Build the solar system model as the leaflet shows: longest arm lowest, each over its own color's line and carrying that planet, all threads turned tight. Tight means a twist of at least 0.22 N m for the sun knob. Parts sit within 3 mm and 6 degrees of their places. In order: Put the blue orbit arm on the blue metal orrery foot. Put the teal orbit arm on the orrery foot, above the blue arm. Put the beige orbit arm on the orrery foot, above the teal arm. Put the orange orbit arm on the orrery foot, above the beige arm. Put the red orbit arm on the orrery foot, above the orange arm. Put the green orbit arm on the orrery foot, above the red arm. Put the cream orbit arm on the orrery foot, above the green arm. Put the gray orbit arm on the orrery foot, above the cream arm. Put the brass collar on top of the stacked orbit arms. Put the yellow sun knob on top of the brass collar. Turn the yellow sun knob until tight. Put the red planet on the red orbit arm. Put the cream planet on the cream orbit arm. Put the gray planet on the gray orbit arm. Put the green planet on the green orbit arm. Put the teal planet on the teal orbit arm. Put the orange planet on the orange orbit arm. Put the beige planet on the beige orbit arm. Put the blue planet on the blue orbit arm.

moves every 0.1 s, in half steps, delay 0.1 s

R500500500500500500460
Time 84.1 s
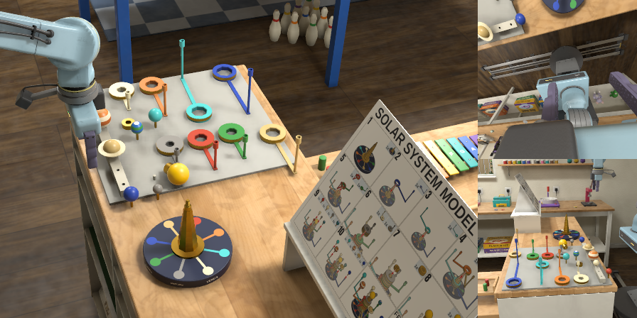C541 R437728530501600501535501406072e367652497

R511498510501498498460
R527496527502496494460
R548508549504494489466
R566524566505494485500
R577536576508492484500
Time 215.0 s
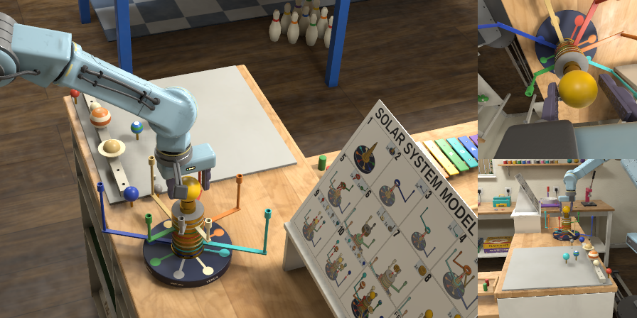C541 R479761529501600501590499544058e408671514

R500500500
R500500500500500500500
hold
R500500500500500500490
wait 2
R500500500500500500497
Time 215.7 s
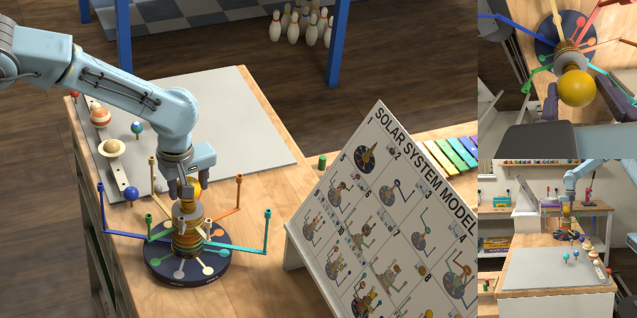C541 R479761528501600501588499548050e408672513

hold
hold
R498500499500502500500
R496500505500524500500
R496500511500552500500
R496500518500578500500
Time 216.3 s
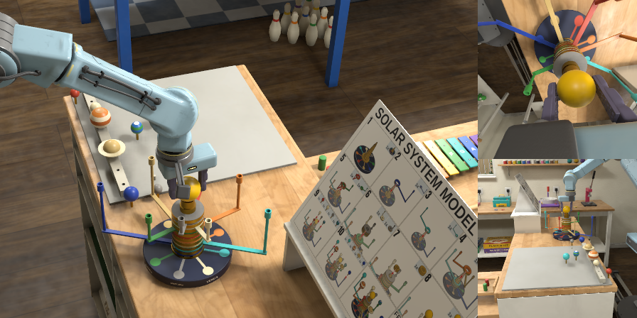C541 R479761529501600501593499537049e408672514

R497500520500596500500
R501500522500602500500
R505500521500604500500
R510500520500606500500
R513500517500608500500
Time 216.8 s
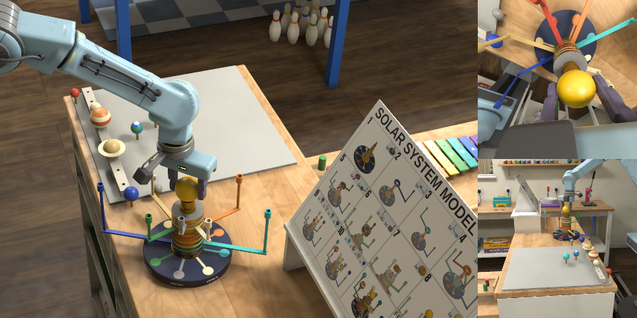C541 R480761535501600500586499449049e408671523

R516500514500610500500
R519500511500612500500
R523500508500616500500
R523502502500614500500
R522502497500614500500
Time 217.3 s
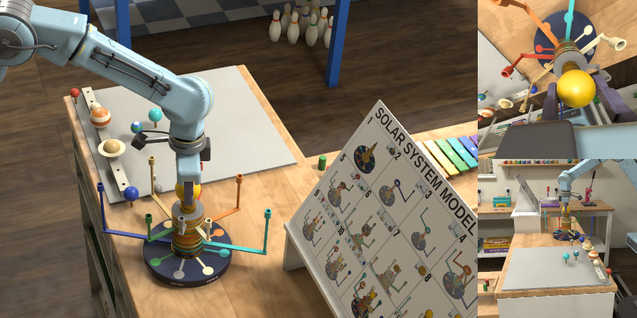C541 R485761537501600500499500400049e411674533

R522502493500616500500
R519502488500616500500
R514502484500614500500
R511502481500616500500
R506502479500616500500
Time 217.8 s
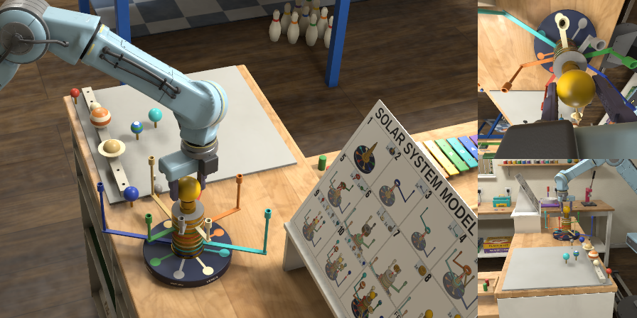C541 R490761534500600501411500454049e415678541

R502500477500616500500
R497502478500614500500
R491502478500618500500
R486502480500616500500
R482502485500614500500
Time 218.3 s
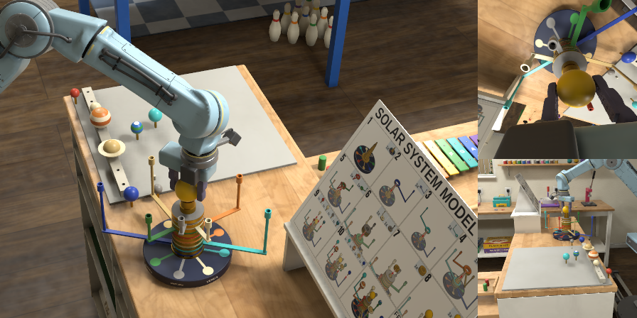C541 R490761528500600501418500557049e416682548

R479502488500614500500
R479500493500604500500
R482500498499582502500
R485500501499562502506
R487502502500554500508
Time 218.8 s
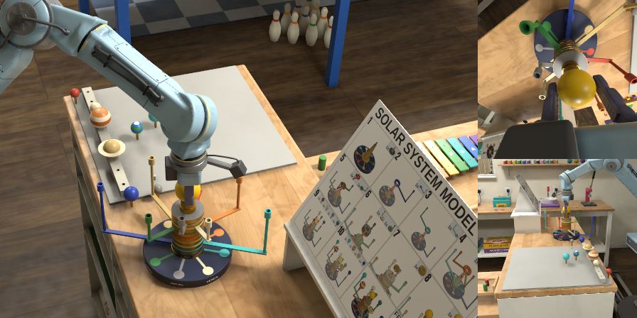C541 R486761525501600501489499599050e415684557

R486502503500552500506
R487502506500552500500
R490502505500544500500
R494502504500524500500
hold
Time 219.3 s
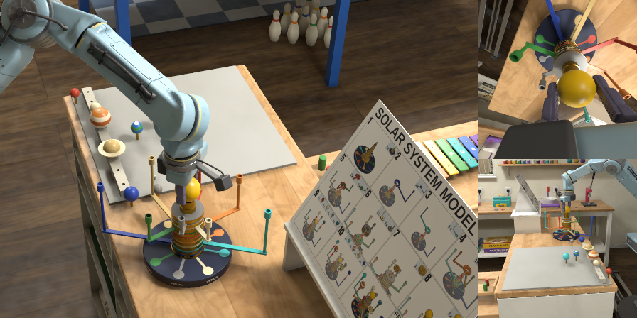C541 R483761526502600501534498594050e414687564

hold
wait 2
R499500502499502502490
hold
R500502500500500500500
hold
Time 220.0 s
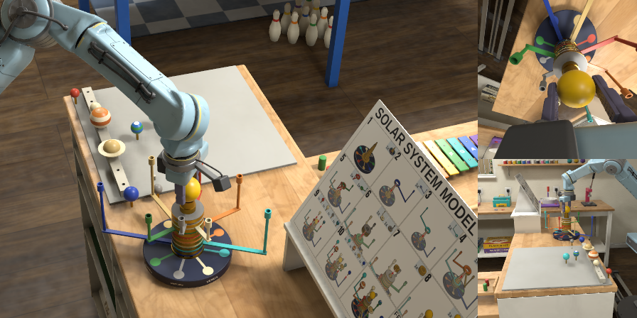C541 R483761526501600501538499593049e414687564

R499502502500504500500
R497502501500512500500
R497502503500518500500
hold
hold
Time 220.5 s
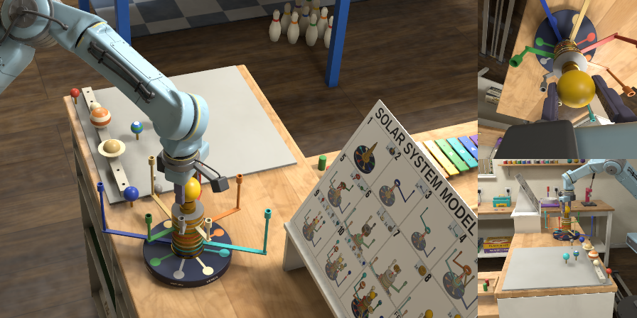C541 R482761526501600501543498590048e414688565

hold
R499502502500504500515
hold
hold
hold
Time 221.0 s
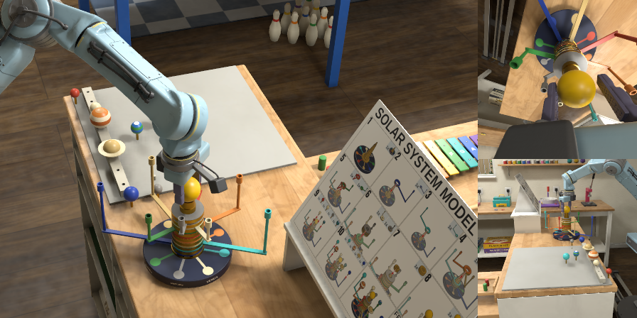C541 R482761526501600501545498589062e414688565

hold
R498500499
R499500497
R499500497
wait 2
R497492497500500500497
R495480496
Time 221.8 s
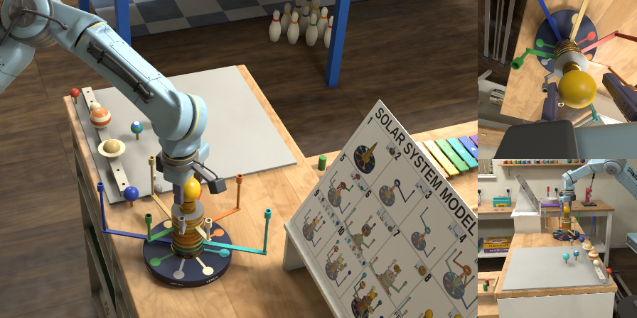C541 R482761526501600501546498589064e414688565

R494452500500498500500
R492434512500494500500
R478454545500476500500
R461490579500458500500
R451514595500450500500
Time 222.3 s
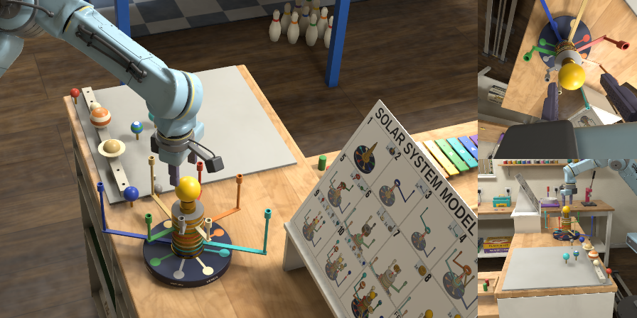C541 R479750529501600501538498592060e407681565

R449524594500450500500
R449526596499450502500
R448526598499448502500
R451526595502448501500
R450528597502448501500
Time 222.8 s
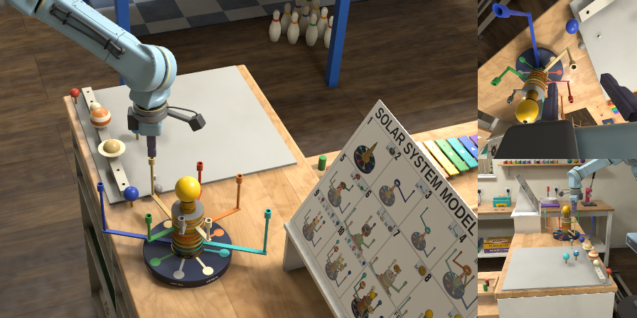C541 R465756555501600501492499600061e391675573

R451526595500452500500
R449526594500450500500
R449526594500450500500
R450526597500450500500
R450526599500448500500
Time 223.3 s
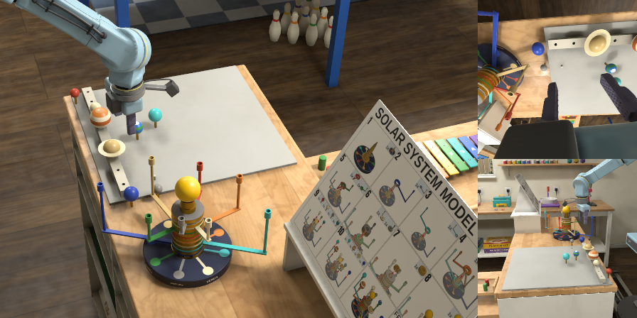C541 R451763581500600501447499585060e379673578

R451526595499450502500
R451526595501450503500
R450528599502448501500
R449528596500448500500
R449526594500450500500
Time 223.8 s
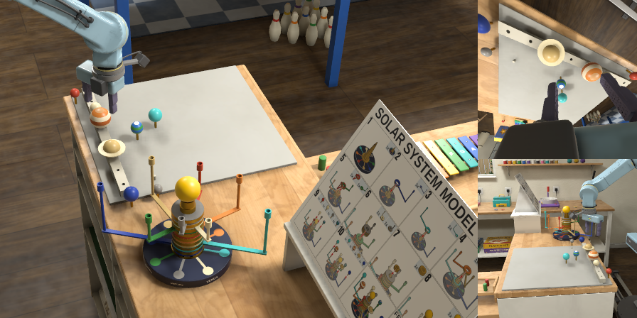C541 R437770608499600501413499550061e372676585

R450526597500450500500
R451526595502450501500
R450528599502448501500
R450526599500448500500
R451526595500450500500
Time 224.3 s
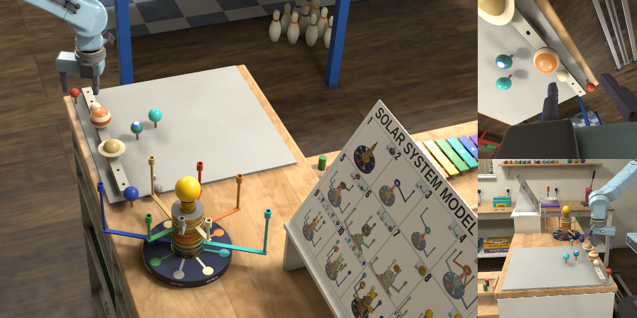C541 R423777634499600501400499504061e368682593

R450528593502452501500
R462534571502462501500
R475538546500474500500
R490528522500488500500
hold
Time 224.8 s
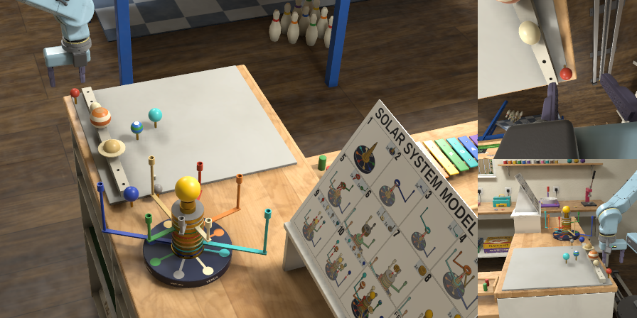C541 R412786654499600501406499467061e366692602

hold
hold
R500500500
hold
hold
R502520501501498498476
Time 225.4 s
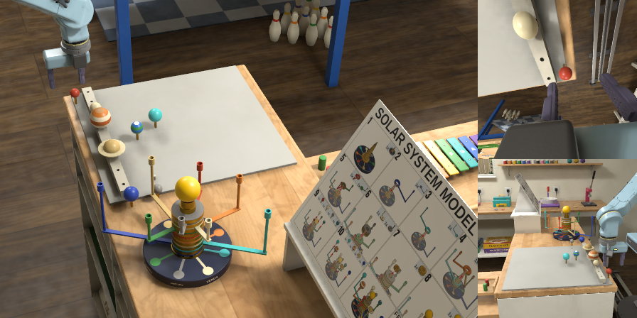C541 R411787655499600501406499465061e366693603

R502540501
R498546499
R496534499
R496516499
R500506500
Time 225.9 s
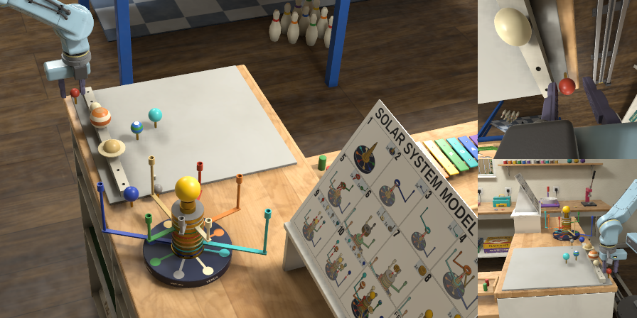C541 R411796655500600501406500465037e367697606

hold
R500500500
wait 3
R500500500500500500464
hold
hold
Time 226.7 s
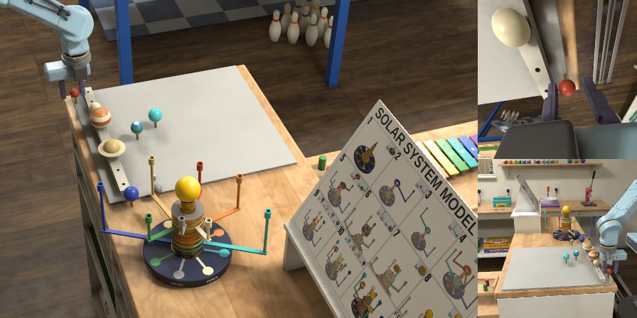C541 R411796655500600501406500465036e367697606

hold
hold
hold
hold
hold
R501484498
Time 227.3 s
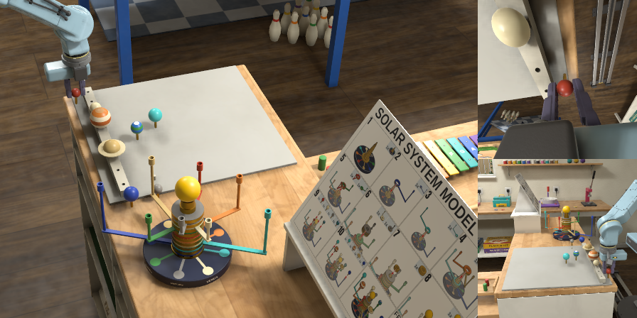C541 R411796655500600501406500465022e367697606

R503456497
R510428489
R524416475
R540422453
R553440436501500498500
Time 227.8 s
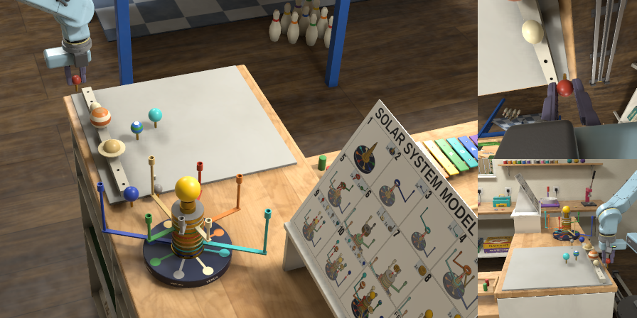C541 R414782652500600501407500464022e367689600

R560458426
R564470421
R568476418
R568480418501502498500
R568480416
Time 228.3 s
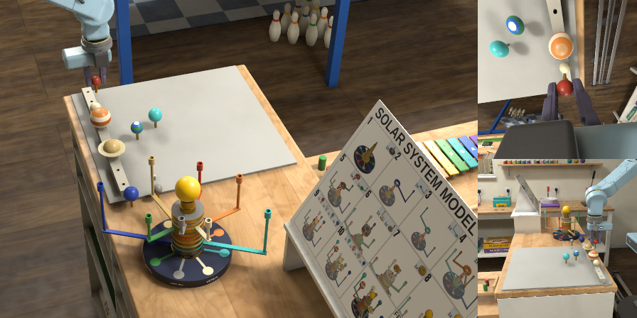C541 R430771633501600502407501464022e374679588

R567478420499500497500
R567478420
R568478418501500498500
R568480418
R567480420
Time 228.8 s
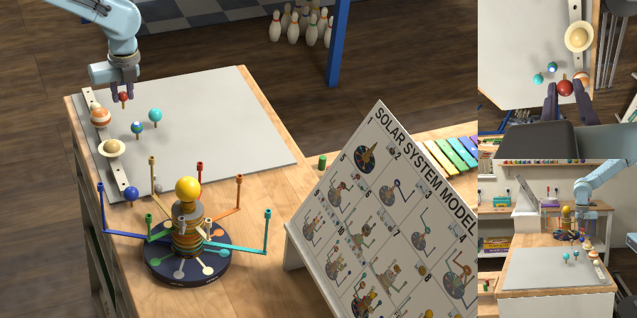C541 R449765610503600502406504465022e384675578

R567478420501500498500
R568478416
R568480418
R567480420499500497500
R568478416
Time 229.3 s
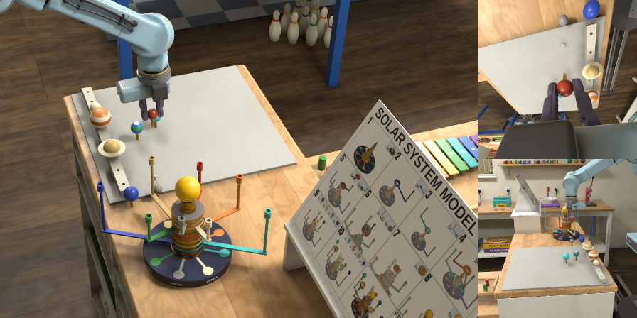C541 R467759588504600503407505465022e394674568

R568478416501500498500
R569480419
R567480420501500498500
R557490429
R542508447
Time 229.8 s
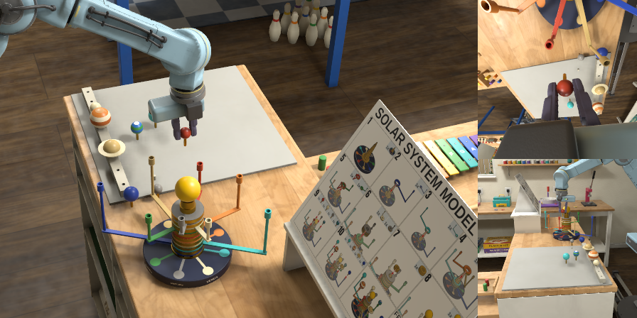C541 R486754566506600503407506465022e406677558

R528518470501500498500
hold
R501500496
hold
hold
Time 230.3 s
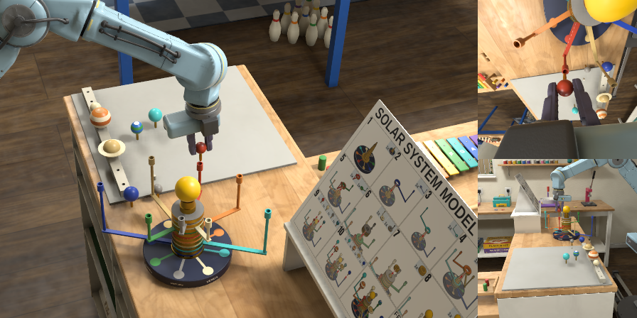C541 R493755558507600504407508465022e412680555

hold
hold
R499510502499500502500
R497518501
R499522502
R500520500
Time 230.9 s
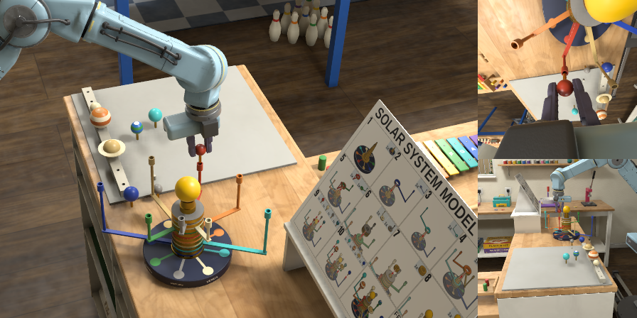C541 R492757558506600503407507465022e412681555

R500518500
R500516500
hold
R500504500
hold
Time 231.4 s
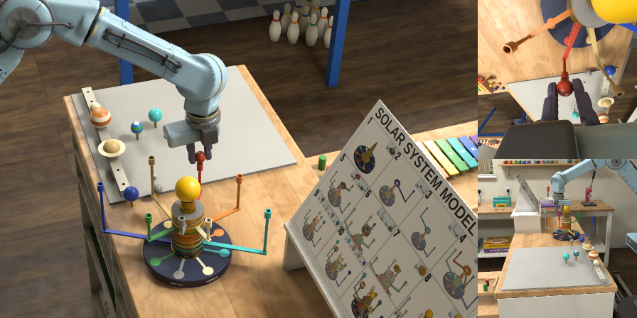C541 R492761558506600503407507465022e413682556

hold
hold
R500500500499500502518
hold
hold
hold
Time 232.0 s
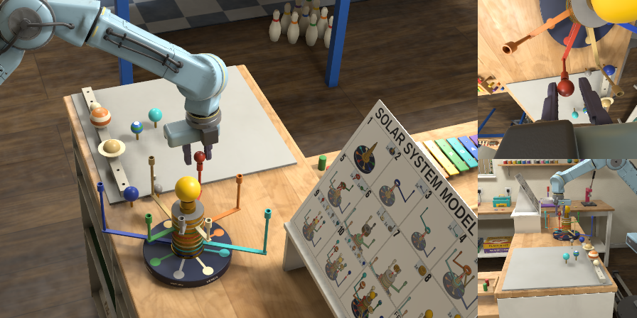C541 R492761558505600503407506465037e414682556

hold
hold
R502498501
R506492502501500498500
R502480507
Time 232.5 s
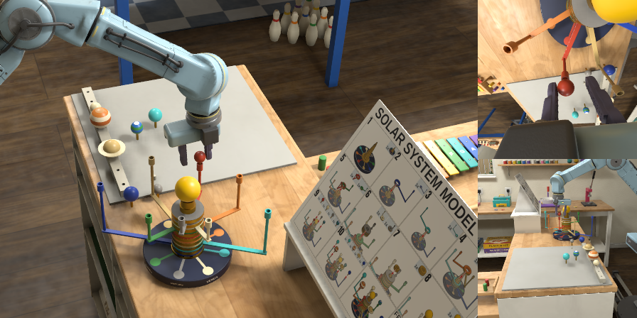C541 R492761558505600503407506465040e414682556

R493462514
R475468534
R454498556499500502500
R439522576
R438528580
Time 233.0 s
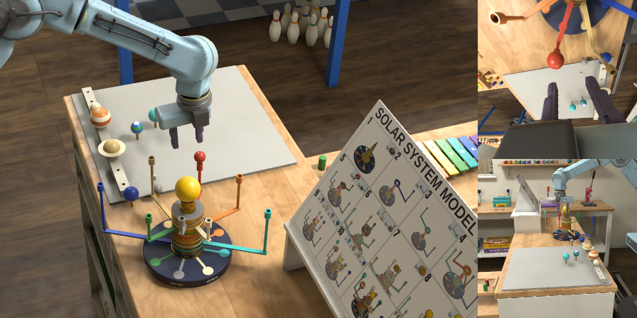C541 R486757568505600503407506465040e408679558

R438526580499500502500
R438528580
R438526578499500502500
R436526577499500502500
R438526578
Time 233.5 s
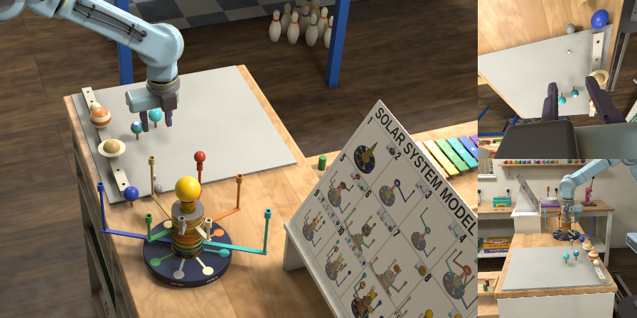C541 R469764589504600503406504465040e398677568

R438528578499500502500
R438528580499500502500
R438528578499500502500
R439526576499500502500
R438526578499500502500
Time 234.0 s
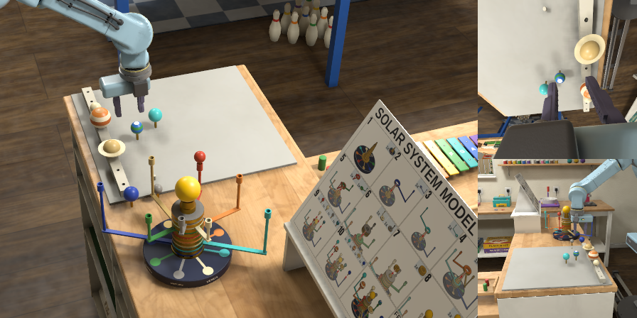C541 R453771608502600502406503465040e388678579

R438526578499500502500
R438528578
R438528580499500502500
R438526578
R446532568
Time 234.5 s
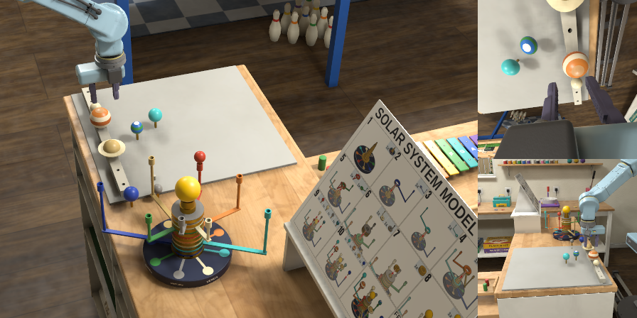C541 R435779631500600501406501465040e380683590

R462540548
R480534525501500503500
R493516508
hold
hold
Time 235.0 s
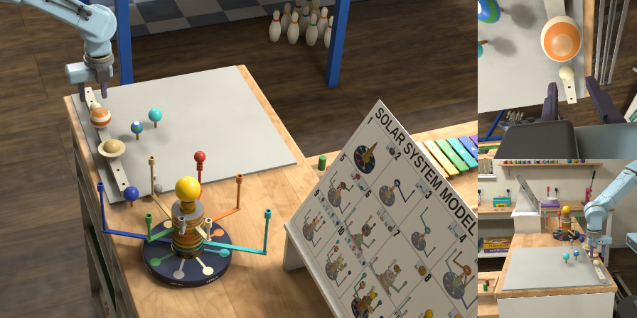C541 R427786640499600501406500465040e376689597

hold
hold
R500522500
R497542501
R497546501
R496534499
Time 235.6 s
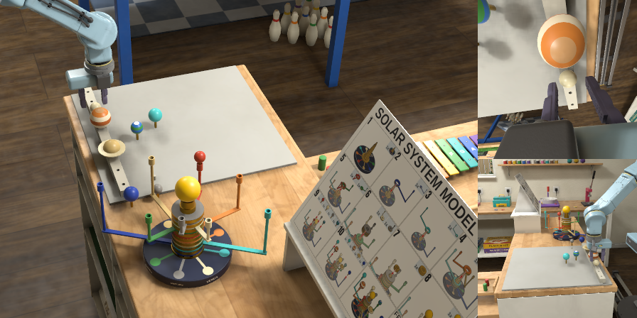C541 R427792640499600501406499465040e377691599

R497520497
hold
hold
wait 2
R500500500500500500460
hold
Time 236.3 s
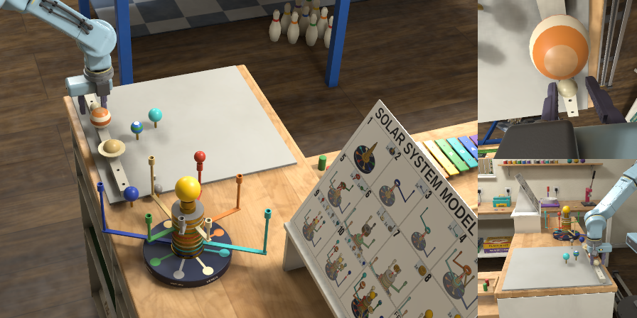C541 R427795640499600501406500465040e378693600

hold
hold
hold
hold
hold
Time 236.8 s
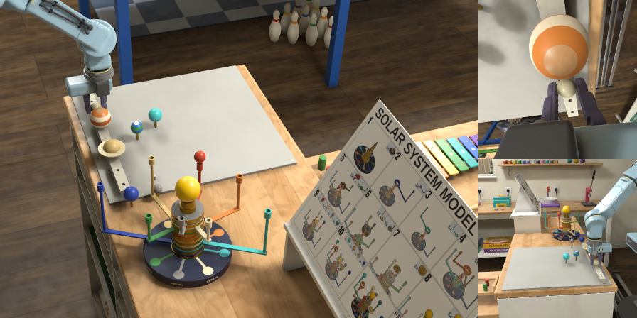C541 R426796640499600501406499465026e378693600

hold
R502488501
R502466501
R503444499
R503428497
R510418484
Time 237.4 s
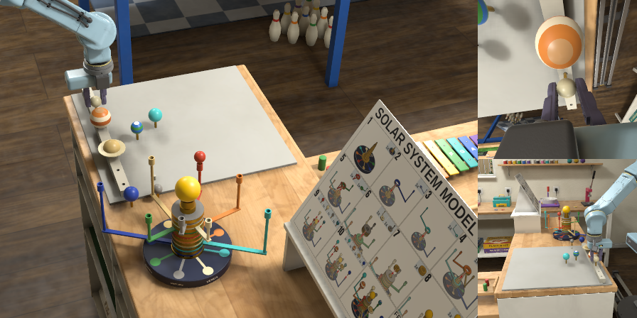C541 R427791640499600501406499465026e377690598

R520414467
R535418444
R541438428
R549456416499500497500
R552466408
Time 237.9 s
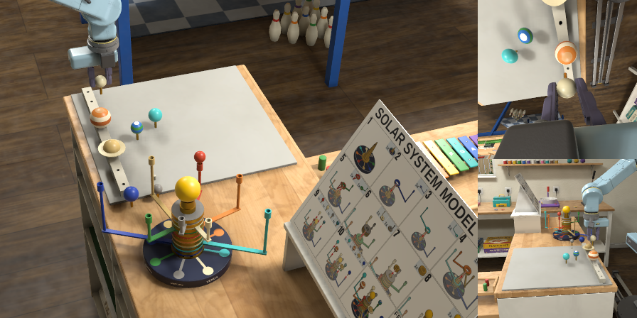C541 R434768629499600501406500465026e376678586

R551470410500500500500
R555470407
R555472407
R552472408
R553472406
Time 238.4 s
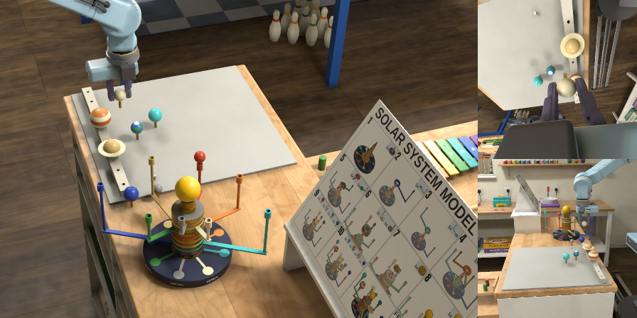C541 R448759604500600502406501465026e382671573

R555470407
R554472409
R554472409
R552470408
R552470408
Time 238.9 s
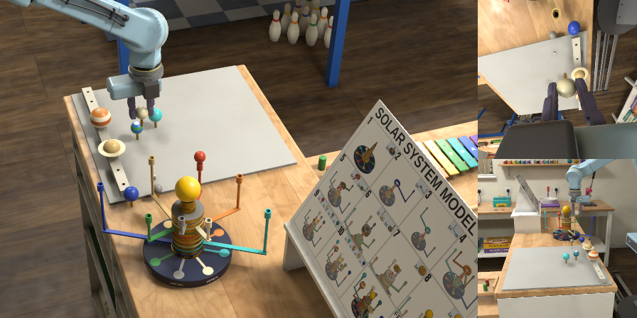C541 R463751579500600501406501465026e390669561

R555472407
R554472409
R554472409
R553472406
R555474407501500498500
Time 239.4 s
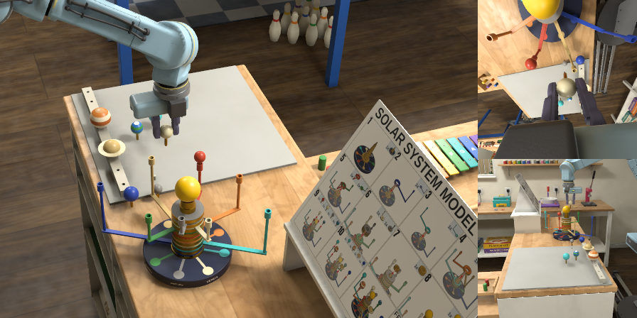C541 R477743554501600501406501465026e399670552

R555472407
R551478410
R554490409
R549520418
R539558433
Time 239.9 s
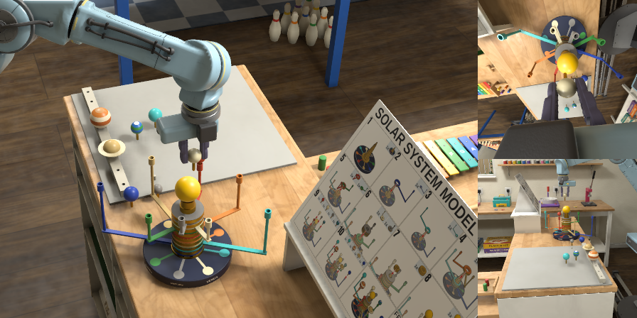C541 R492737529502600501407502465026e412676541

R527578454
R514578479
R503556497
R500526500
R498504499
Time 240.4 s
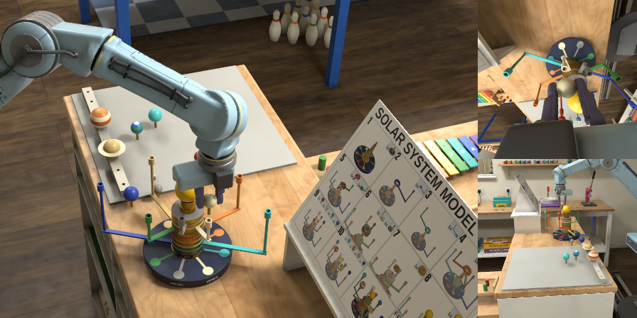C541 R499753518502600501406502465026e421684537

hold
hold
hold
R500508500501500498500
R499518502
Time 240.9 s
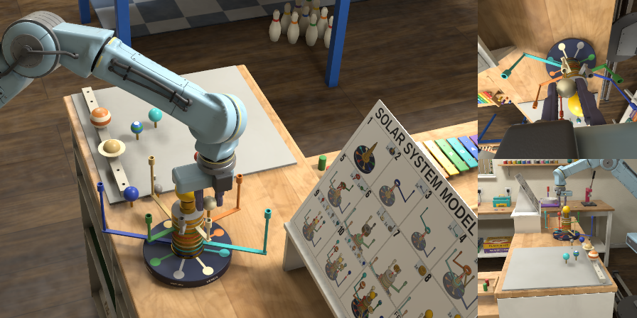C541 R499755518502600501406502465026e421683537

R499522502501498498500
R500520500
R500518500
R500516500e506506508
hold
